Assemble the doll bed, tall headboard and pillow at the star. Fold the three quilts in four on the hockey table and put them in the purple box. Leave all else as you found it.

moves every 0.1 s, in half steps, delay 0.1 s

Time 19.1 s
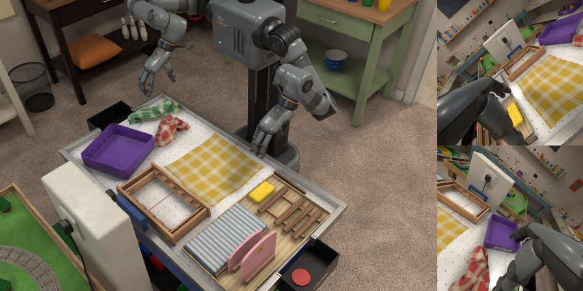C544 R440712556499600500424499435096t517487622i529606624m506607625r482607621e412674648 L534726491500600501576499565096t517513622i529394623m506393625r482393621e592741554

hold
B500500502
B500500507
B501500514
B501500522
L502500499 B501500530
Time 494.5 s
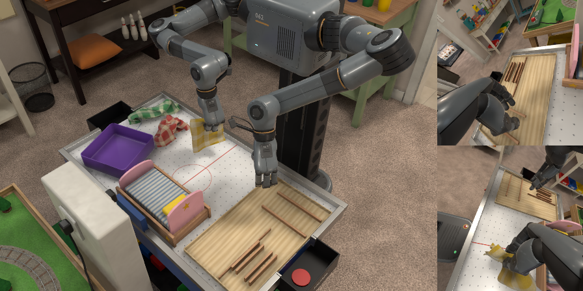C544 R487723516483587546531550419000t516536624i524552625m506552626r487548621e444678592 L525730456498598520488479597024t517474624i525433625m506433625r486432621e601630464

R442486537512520501500
R440488536512520501500
R437490535511520503500
R437490535511520503500
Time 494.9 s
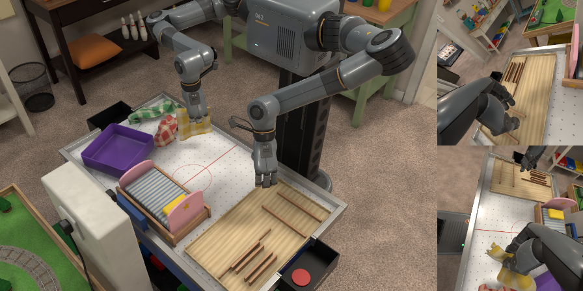C544 R475720525490583555519556420000t516536624i524552625m506552626r487548621e441675601 L524730456498598520488479597024t517474624i525433625m506433625r486432621e601630464

R437492535510518502500
R438494532510518502500
R437496531510518502500
R434496530511520503500
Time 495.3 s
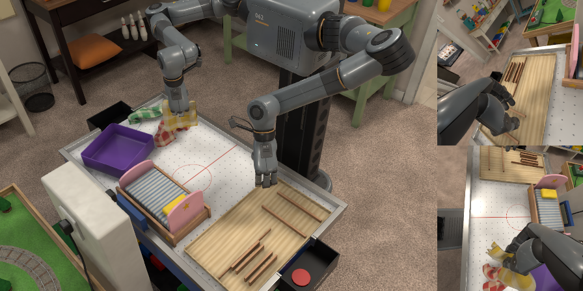C544 R461718532497578562507562422000t516536624i524552625m506552626r487548621e440671609 L524730456498598520488480597024t517474624i525433625m506433625r486432621e601630464

R433498528510520502500
R433500528510520502500
R430500525505522502500
R430500521503524501500
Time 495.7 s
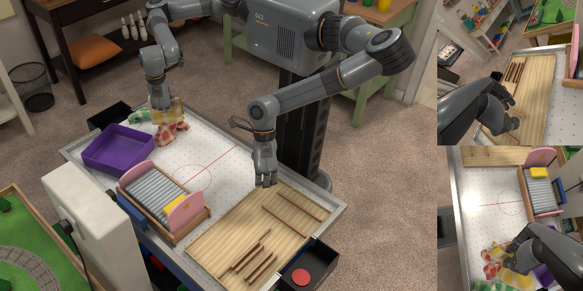C544 R445717539508573568493568427000t515536624i524552625m506552626r487548621e440668615 L524730456498598520488480597024t517474624i525433625m506433625r486432621e601630464

R430502516500524500500e499486512
R429502515500522500500
R427502511501522502500
R429504507501522502500
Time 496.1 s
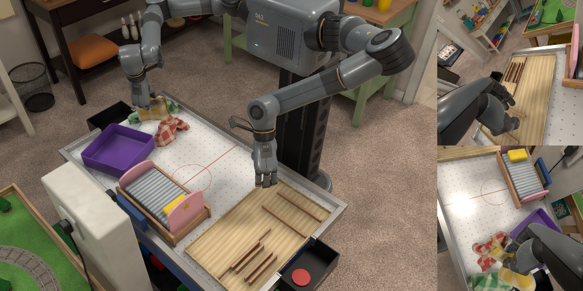C544 R430718543520573565480568430000t515536624i524552625m506552626r487548621e440666617 L524730456498598520488480597024t517474624i525433625m506433625r486432621e601630464

R438504503500518500500
R447504503498516501500
R462502502499512503500
R474502502501508502500
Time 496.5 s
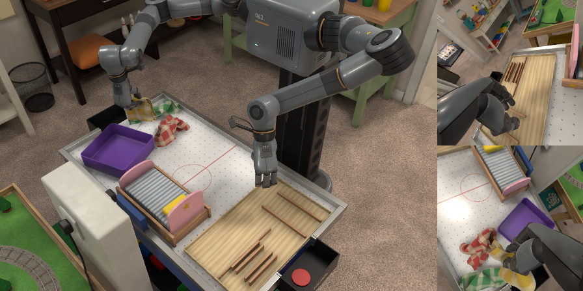C544 R419718543528573562472568433000t515536624i524552625m506552626r487548621e440666615 L524730456498598520488480597024t517474624i525433625m506433625r486432621e601630464

R487500500
hold
R500500500
hold
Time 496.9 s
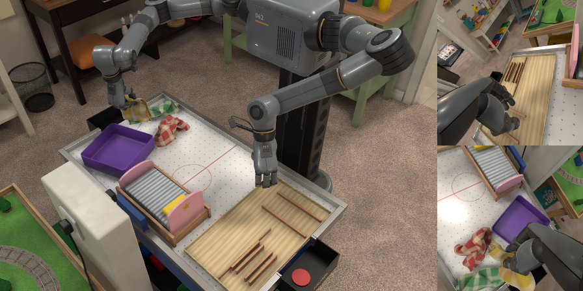C544 R415719543530573562469568434000t515536624i524552625m506552626r487548621e440666614 L524730456498598520488480597024t517474624i525433625m506433625r486432621e601630464

hold
hold
hold
hold
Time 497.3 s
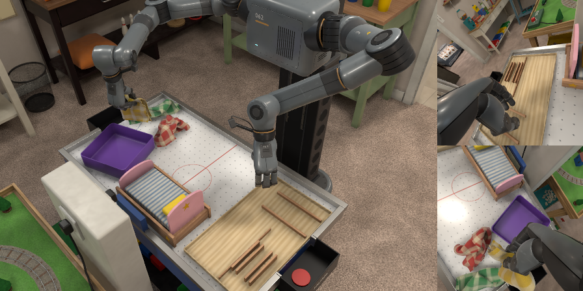C544 R415719543529573562469568434000t515536624i524552625m506552626r487548621e440666614 L524730456498598520488480597024t517474624i525433625m506433625r486432621e601630464

hold
hold
hold
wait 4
R500506500
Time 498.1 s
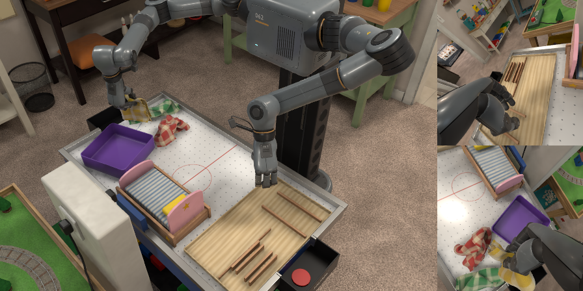C544 R415719543529573562469568434000t515536624i524552625m506552626r487548621e440666614 L524730456498598520488480597024t517474624i525433625m506433625r486432621e601630464

R500512500
R502520499
R502524499
R503532496
